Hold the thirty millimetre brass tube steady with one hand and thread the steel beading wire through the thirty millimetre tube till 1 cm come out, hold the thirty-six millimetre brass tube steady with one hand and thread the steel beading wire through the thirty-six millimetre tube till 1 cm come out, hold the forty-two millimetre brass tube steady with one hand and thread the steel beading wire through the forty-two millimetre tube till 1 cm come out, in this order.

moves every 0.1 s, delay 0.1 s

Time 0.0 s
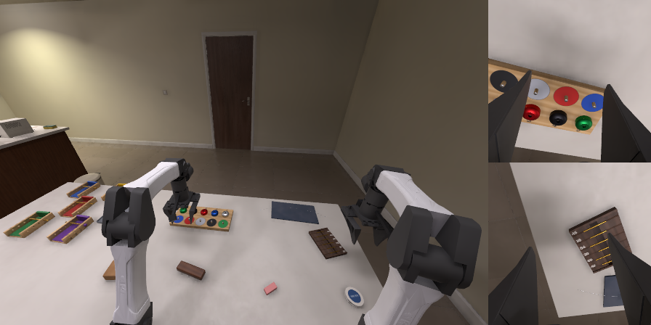C528 R604630341498600499400499508075 L433638372501600499400501506075

hold
R500504503499495500500 L504502505502503501500
R499511507499488501494 L511506513506508502494
R498516511498480501500 L522508521510514503500
R495519515498473501495 L536509527514520503495
R494521517498469500500 L547513529515524503500
R494520517498468499496 L552519530514526503496
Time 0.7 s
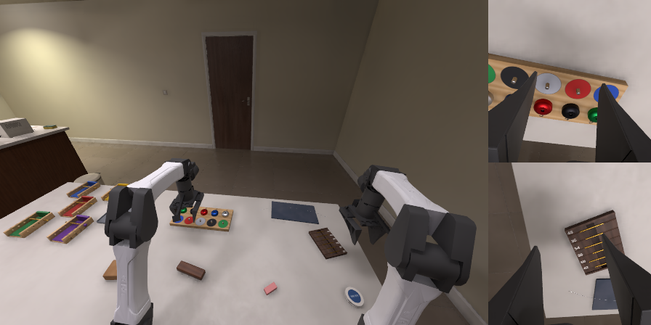C528 R603632343498600499400498494064 L439639376500600506401499516064

R495518517499468499500 L553519531514525503500
R496517517499468499496 L553515535516525502496
R496518517499467499500 L554514537517524502500
R495518517499467499495 L555512538518525502496
R494519517499467499500 L557509539519526502500
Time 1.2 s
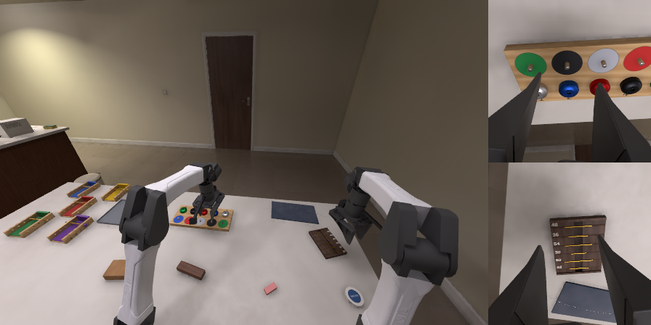C528 R600636348499600498408498461051 L458642384503598521410494543052

R493518518499467499496 L559507539519526502496
R493518518499467499500 L559507539520526502500
R493519518499467498496 L559507538519526502496
R493519518499467498500 L558507537519526502500
R494519518499467498495 L558507537519526502495
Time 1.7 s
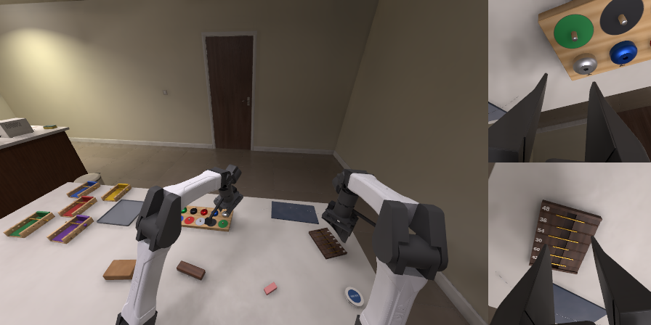C528 R596640354499600498426498432043 L478645392511593536426484565044

R494519518499467499500 L558506536519526502500
R494519518499467499496 L558506535519526502496
R493519518499467499500 L561506533518526501500
R492519517499466499496 L564506532518527500496
R492518518499466499500 L565507531517528500500
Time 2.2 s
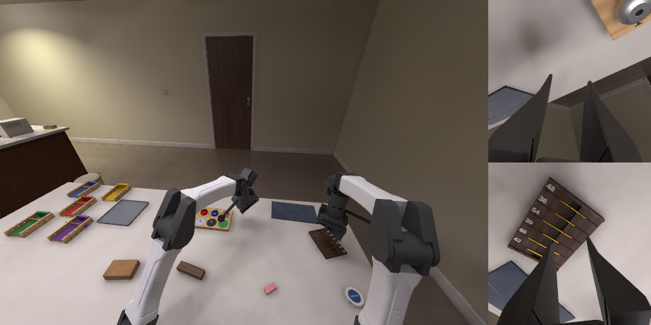C528 R593644359500600499456499410030 L499648401524585548449469580031

R492518518499466499496 L565508530517528500496
R492518518499466499500 L566509529517529500500
R492519518499466499495 L566508529518529499496
R491519517499466498500 L562511527517527500500
R491519518499466498496 L555514523515525500500
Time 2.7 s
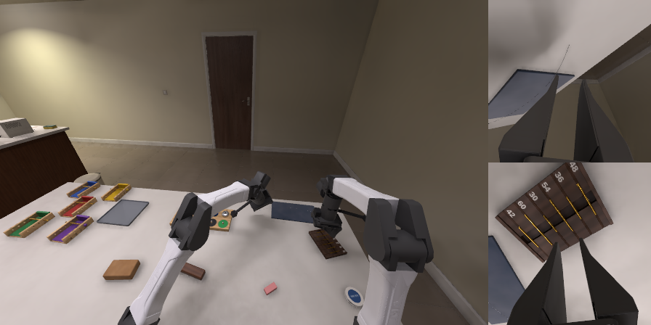C528 R590647364500600499486499401021 L517650409537577552471456585023

R491519517499468498500 L547516520512520500500
R492520516500471498500 L540516518510515499497
R494521513500477499500 L531516516
R496523510500483499500 L522518513
R497525507499488499500 L510525509502504500500
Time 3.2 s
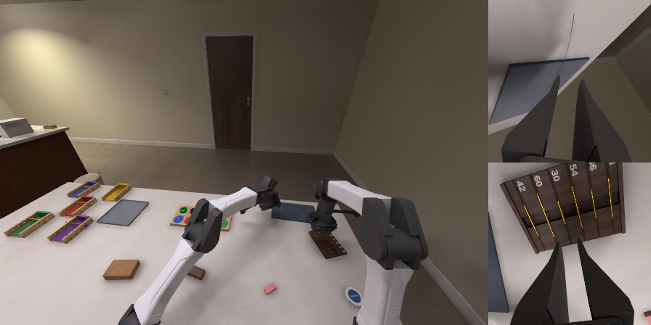C528 R587652369500600500518500402017 L530655415546570554486446583020

R498527502498492499500 L498535506499502502500
R498525499497495498500 L493537505498501503500
L492535503
hold
hold
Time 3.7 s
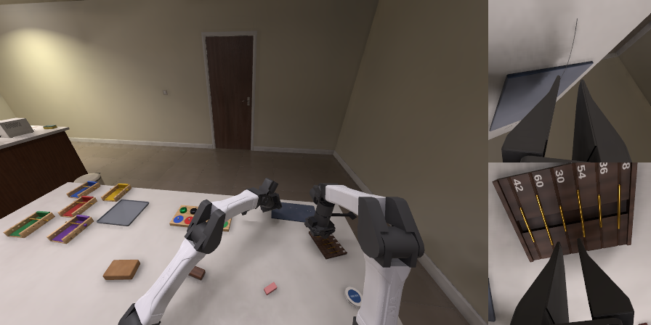C528 R586657368500600498522498403017 L530658417547570554486445583020

L496523502498501502497
L503513506500503499497
L509507509502505496500
L511508511502506495500
L513509513502507494497
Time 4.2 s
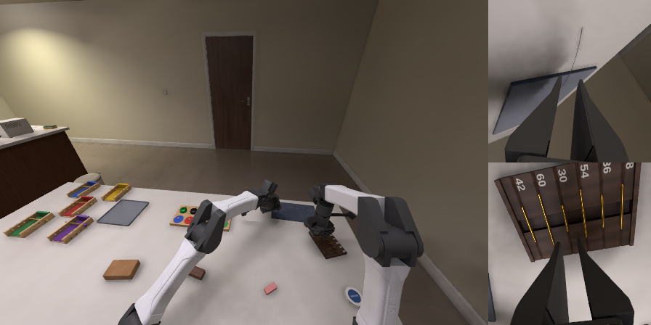C528 R586657369500600499522499403017 L530660417548570553488446583017

R501508499498498499500 L513512514502508494500
L512513515502508494500
L509515514502507494500
L507517513501506495500
L506516513
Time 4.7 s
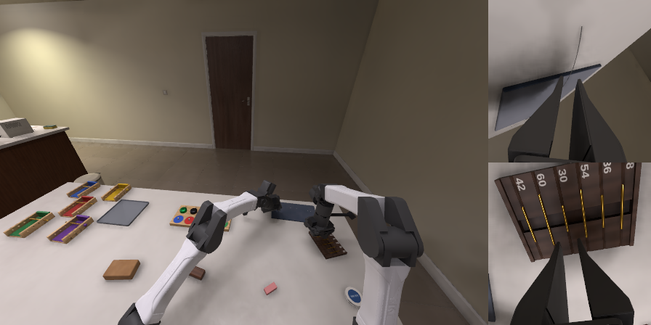C528 R586657369500600499523499403017 L533662420555567550490446583014

L505515512501503498497
L502517509499502500500
L499518505498502501500
L496519504
L494521503
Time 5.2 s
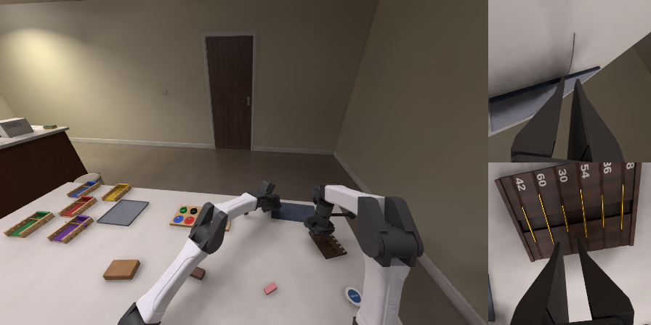C528 R586657369500600499523499403017 L535663422558565550490445583011

L494520504
hold
hold
hold
hold
L494521500
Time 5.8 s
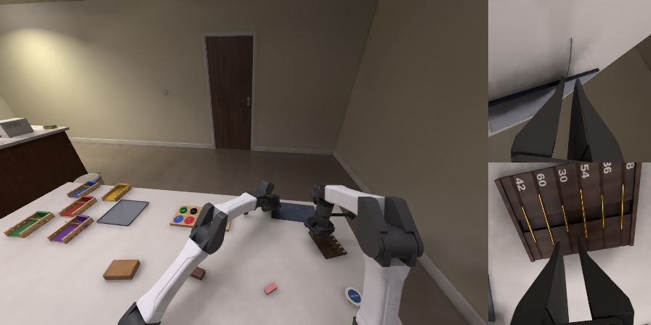C528 R586657369500600499523499403017 L535664423558565549491445583011

L494524500497500503489
L494525500
L494526500
L494525500
L494523500497500503500
hold
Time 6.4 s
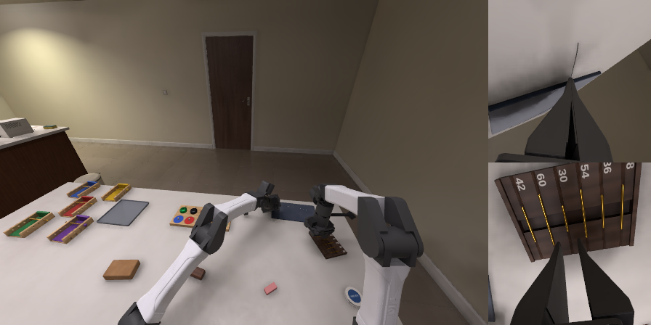C528 R586657369500600499523499403017 L535665423558565549491446583000

hold
hold
L494523500497500503510
L494523500497500503508
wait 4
L495527494494501504500
L495528494494501504494
L495529493
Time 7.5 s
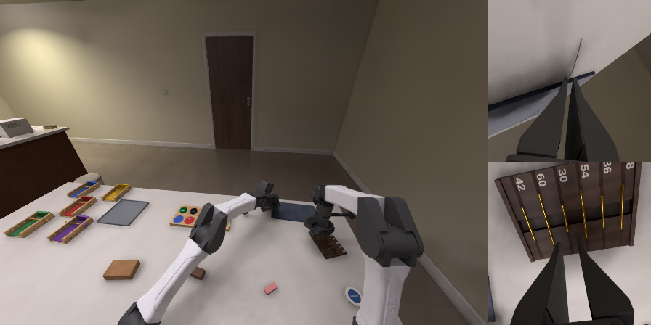C528 R586657369500600499523499403017 L534664424558564550490444583006

hold
L495526494
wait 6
L497503494496499502500
L497482492497496501500
L495474487495494502500
L491473481492492503500
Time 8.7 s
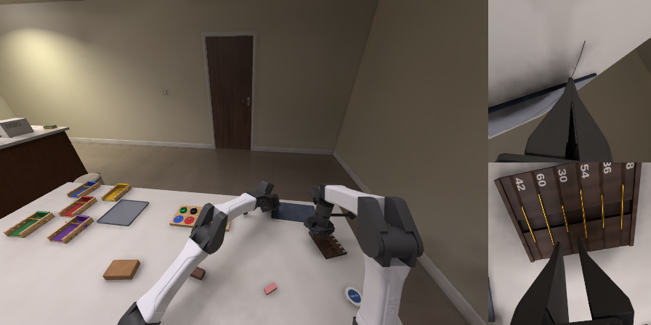C528 R586657369500600499523499403017 L534664423558565549490445583000

L488489475488491507500
L488503470485491508500
L494498474487492506500
L501490481491493503500
L504490488
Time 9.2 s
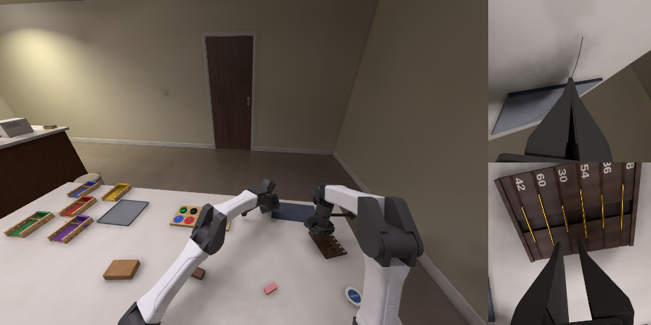C528 R586657369500600499523499403017 L532661417550574546486455588000

L503499492496496501500
hold
hold
L493529490
hold
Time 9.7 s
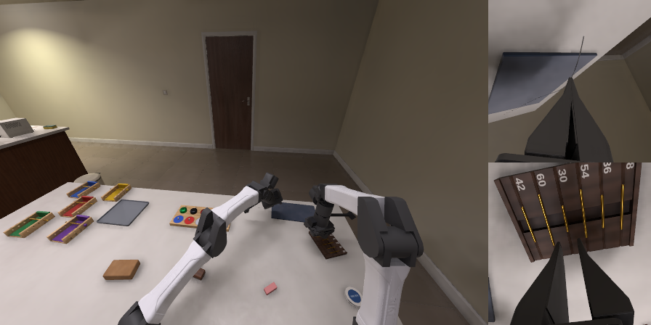C528 R586657369500600499523499403017 L533656416551572547483455588000

hold
hold
R505508503499499498500 L503498481492497497500
R509510505500500498497 L508483466486495492500
R512514505 L513474451480494489500
R513518503499501498500 L522457442478493485500
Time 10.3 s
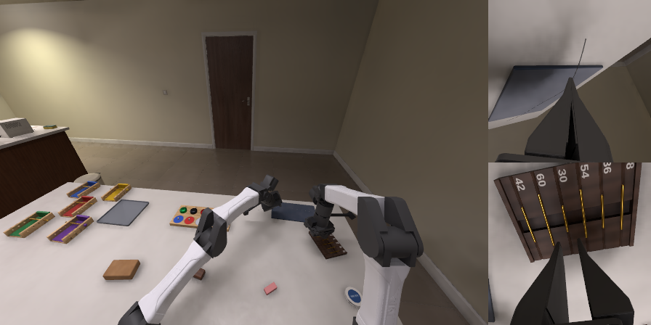C528 R587658369500600499522499403014 L532660414549576543482460590000

R514519502 L528444438479492482500
R514519500 L529445435477492481500
R511518499 L529453435476492481500
R509517499498500498497 L529462438476492481500
R507516500498500498497 L528472442476492482500
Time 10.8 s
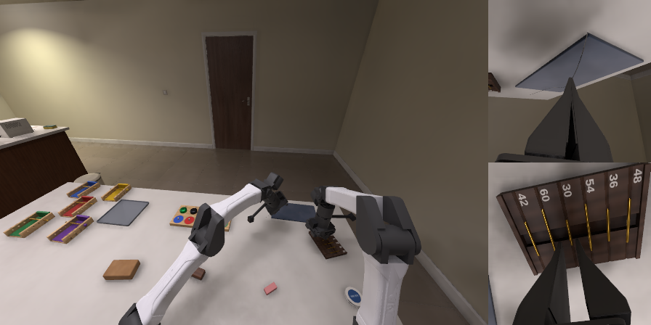C528 R590661370501600499521499402014 L539650396557576530471485595000

R506516499 L527479445476492482500
R506516499 L527483448477493482500
R506516498 L526486451478493482500
R505515497 L525489454478494482500
R505515496 L524493455479494483500
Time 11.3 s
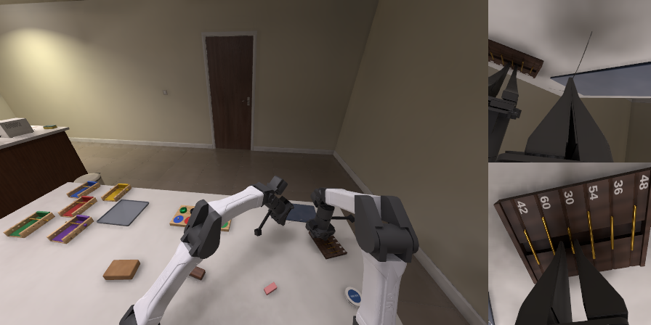C528 R590663370501600499521498402011 L545650378565575514463516591000

L518500455480495486500
L512506456481496489500
L509501465486497492500
hold
L510483489
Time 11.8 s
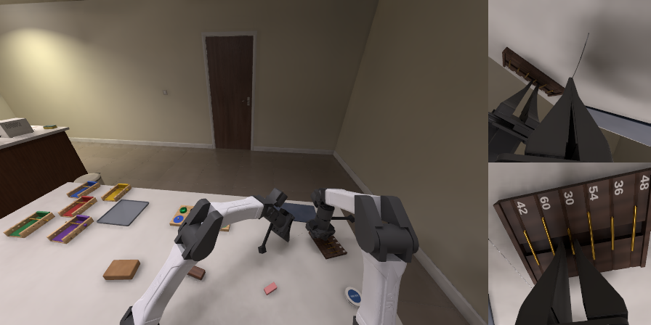C528 R590664370501600499521499402011 L547658363570572500459540582000

L510476496
hold
hold
hold
hold
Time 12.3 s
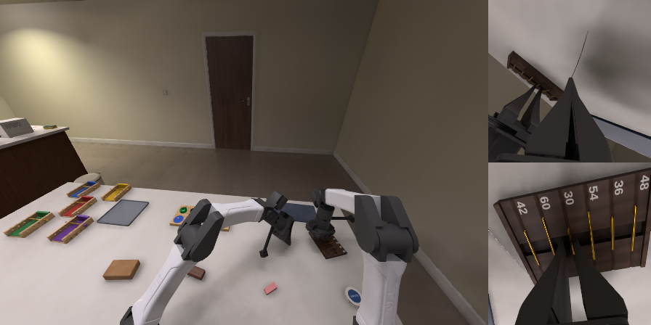C528 R590664370501600499521499402011 L548658361572570499458544580000

R505510498499499499500
R504506499500499500500
R505507499
R505508497
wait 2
R506503500501500500500
R506498503501501500500
R505500502500501500500
R505504500499501500500
R505508498497501500500
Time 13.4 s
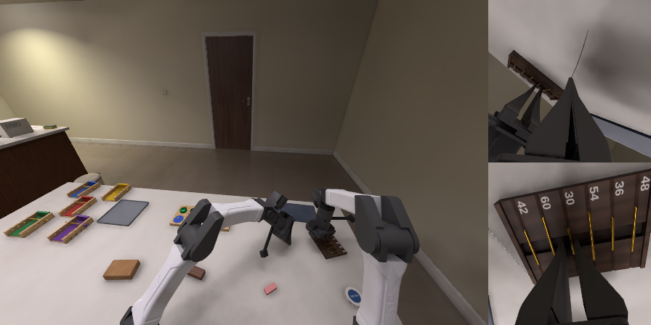C528 R590663370501600499521499402011 L548658361572570499458544580000

R504511496496501500500
R504513496
R504514496
R504514496495501500500
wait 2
R505502500500501500500
R506492504504501500500
R506491504
R505493503503501500500
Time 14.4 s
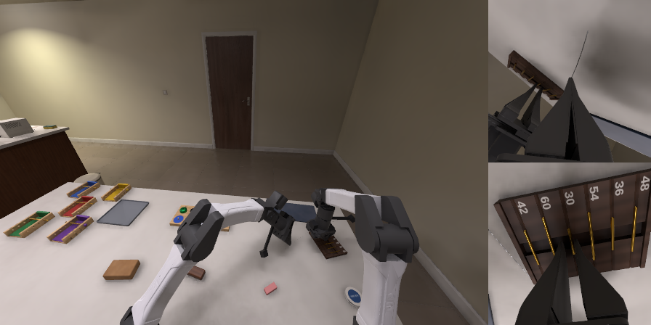C528 R590663370501600499521499402011 L548658361572570499458544580000

R504502500500501500500
R503510497498500500500
R502513496497500500500
R501515496496500500500
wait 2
R501517494495500500500
R501518493
R501518493
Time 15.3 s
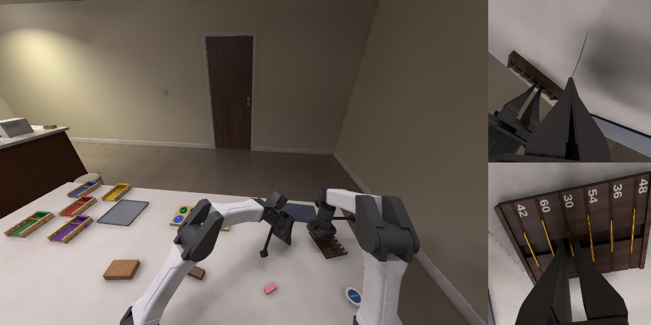C528 R591664370501600499520499402011 L548658361572570499458544580000

hold
hold
R501516494495500501497
hold
R500515493495500501497
hold
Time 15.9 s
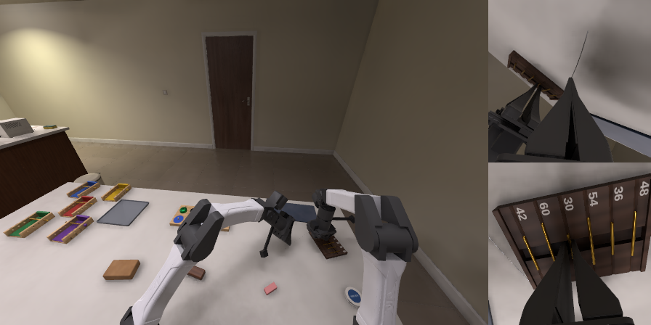C528 R591665370501600498520498402006 L548658361572570499458544580000

R500515493
hold
hold
R500515493495500501509
hold
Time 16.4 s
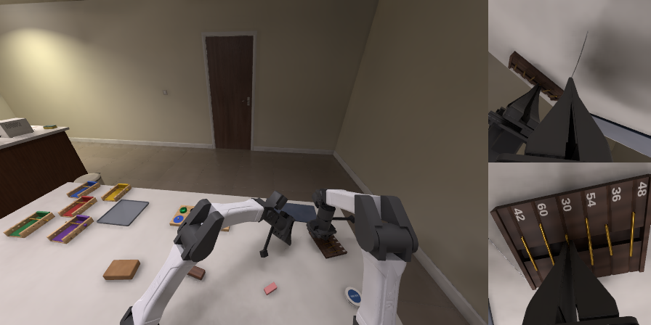C528 R591665370501600498520498402002 L548658361572570499458544580000

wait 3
R500512493496500500500
R500498495498501500500
R498482498501503500500
R491473511507502502500
R482466523515501504500
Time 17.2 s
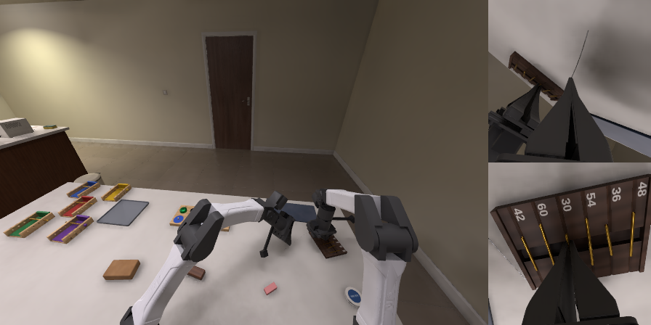C528 R591664370501600498520498402003 L548658361572570499458544580000

R471467519521499507500
R458471507526497509500
R447480492528495511500
R440489479527494513500
R437494479527494513500
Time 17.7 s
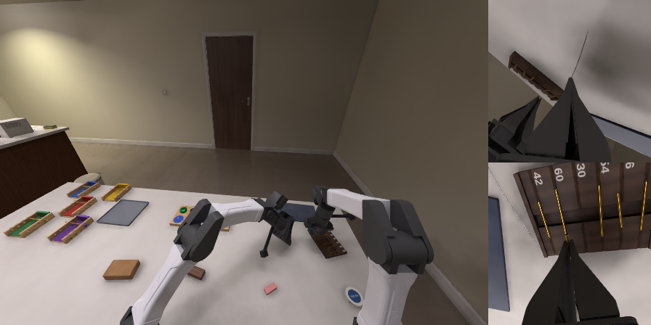C528 R583656371497599515522515404003 L548658361572570499458544580000

R436493486530494514500
R438490491532495513500
R439488492534496512500
R440485493535497513500
R440482494535498514500
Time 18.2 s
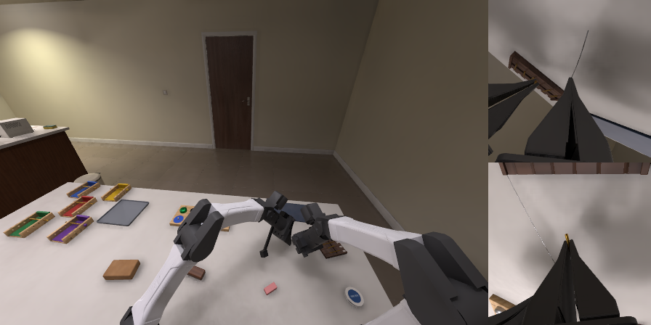C528 R562657359483591538530542414003 L548658361572570499458544580000

R441480495534498515500
R442480494533497515500
R446494487527495513500
R453509480521493509500
R462515482515494506500
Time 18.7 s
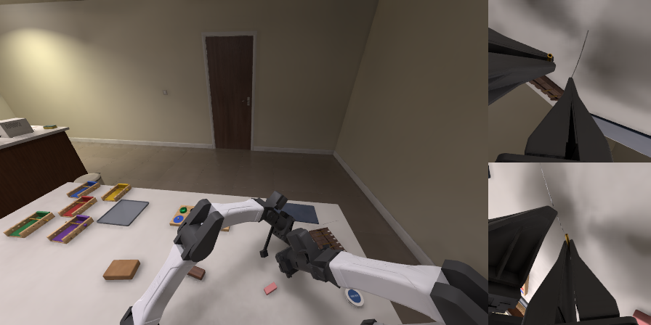C528 R540656352467572561532569436003 L548658361572570499458544580000

R471516490510495504500
R484511502506498503500
R494505512505500503500
R499501513
hold
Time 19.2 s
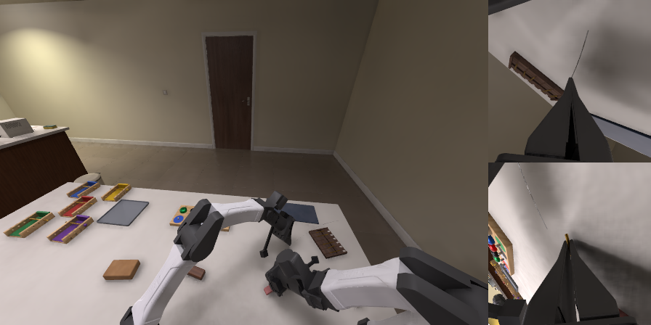C528 R529663346459566563536575445003 L548658361572570499458544580000

R501500506
hold
hold
hold
R496498502501498502500
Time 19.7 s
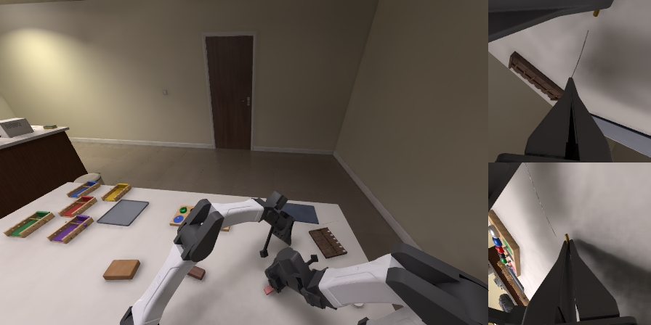C528 R530663349459564565534577446003 L548658361572570499458544580000

R491496503502497505500
R490495503
hold
hold
R496499501501498502500
R497500501
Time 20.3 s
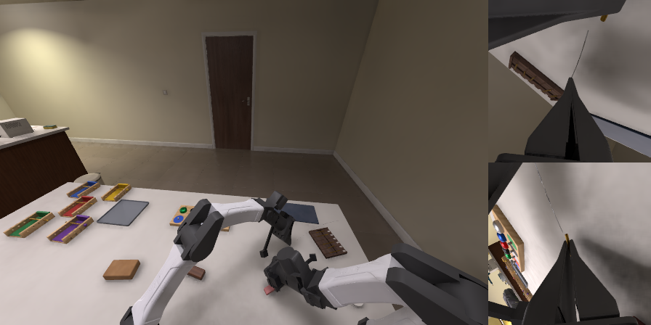C528 R528662349456562565533579448003 L548658361572570499458544580000

hold
R499501501 L504484497501501496500
R502501502502500498500 L503488497502503497500
R505501503503500495500 L502492498504504498500
R506501503 L502493498
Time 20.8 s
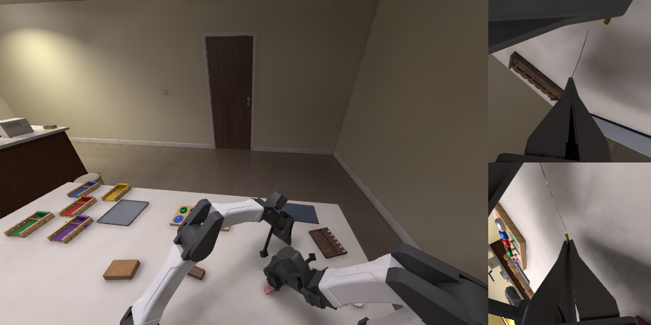C528 R527661350455561566532580449003 L548658361572570499459544580000

L502493498504504498500
hold
hold
R507502502501505499500 L502493498504504498500
R509502502500507501500 L501494499505505498500
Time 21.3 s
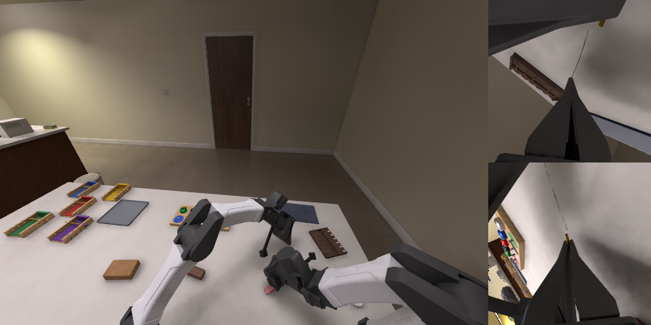C528 R527661350456561566534579450003 L548658361572570499460542581000

R509502502500508501500
hold
hold
L502494498502503498500
hold
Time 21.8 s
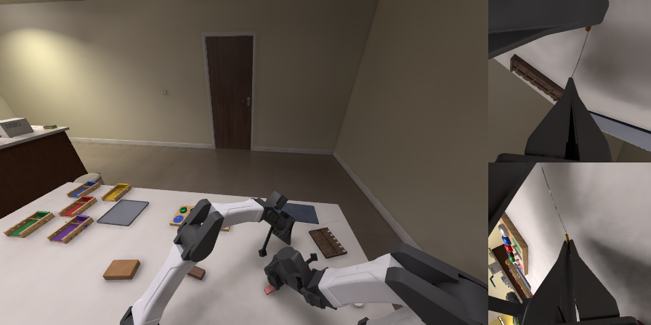C528 R529661350458560568531580449003 L548658361572570499462540583000

hold
hold
L502493497500501498500
L503493496498499498500
hold
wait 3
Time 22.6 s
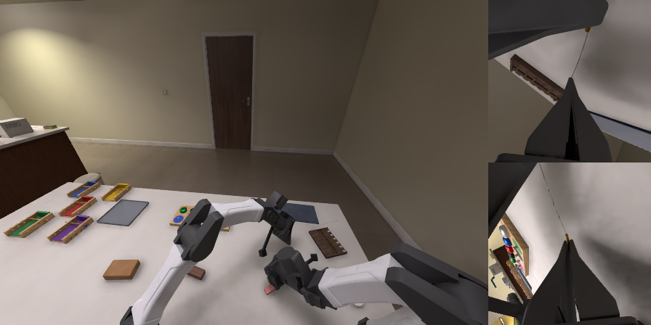C528 R529661350459560568531580448003 L548658361572570499462541583000

L503493496498499498500
hold
hold
L502493496499500498500
hold
L502493497
hold
hold
L502493497501502498500
L502493498502503498500
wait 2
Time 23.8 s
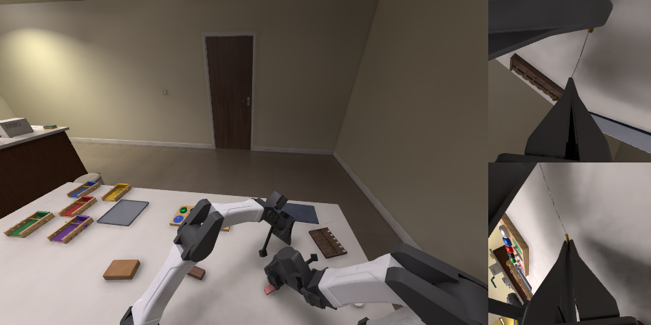C528 R529661350459560568531580448003 L548658361572570499461542582000

hold
L502493498502503498500
L501494497
L499495495501503500500
L496497493499503501500
L495498492
L495498491498502502500
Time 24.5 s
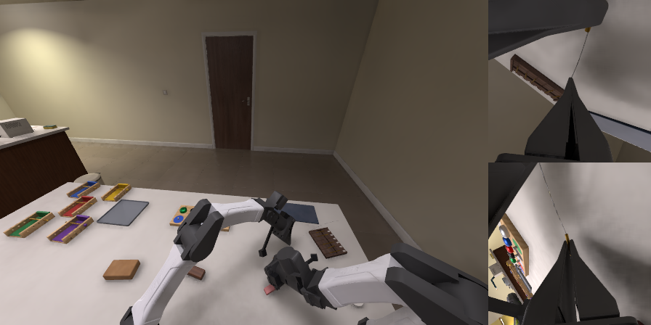C528 R529661350459560568531580448003 L548658361571570499462541583000

L495498491
L495498491498502502500
hold
hold
hold
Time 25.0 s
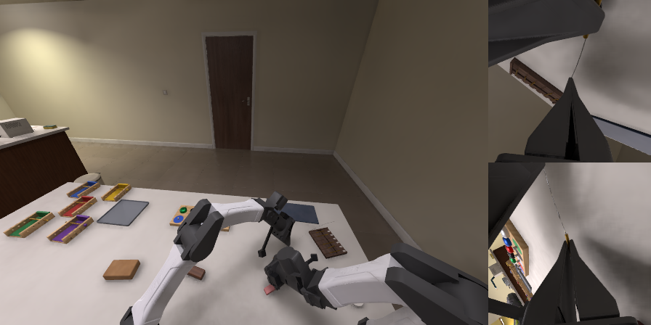C528 R529661350459560568531580448003 L547659361570571498461541583000

hold
L500490498501500498500
L500484501502499496500
L497485504503497496500
L493485506504496496500
L492484505504496496500
L492483505
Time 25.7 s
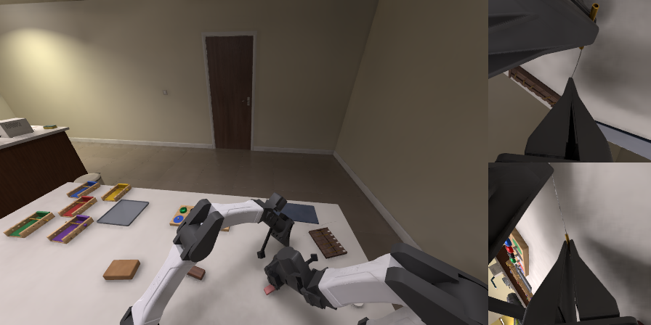C528 R529661350459560568531580448003 L545660360570572498460541582000

L493483505504496496500
L492485505
L490488503503496497500
L490489502503496498500
L492489503
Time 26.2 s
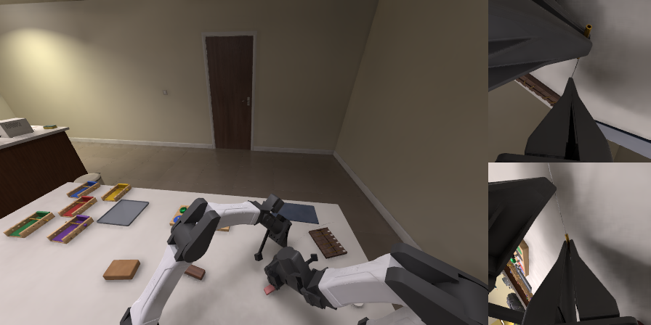C528 R529661350459560568531580448003 L542660359570571499460541582000

L495487505
hold
hold
R504503500499503502500 L496491500499499499500
R504503500498505503500 L493496494496500501500
R504504499497506504500 L491498491494500502500
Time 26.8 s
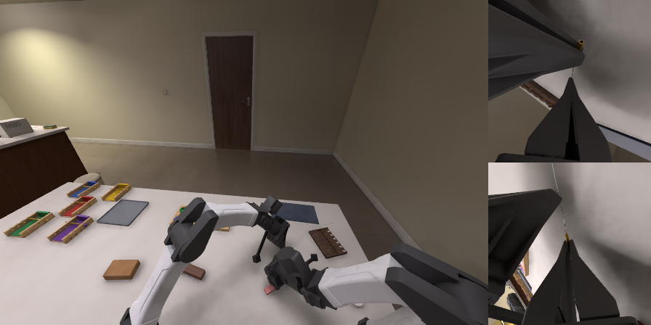C528 R529661350459560568531580448003 L541661358570571500459541581000

R504504499497506505500 L490499489493500503500
R504504499497506505500 L489499489493500503500
R504504499497506505500 L490498490
R503504499497506504500 L491497492495500502500
hold
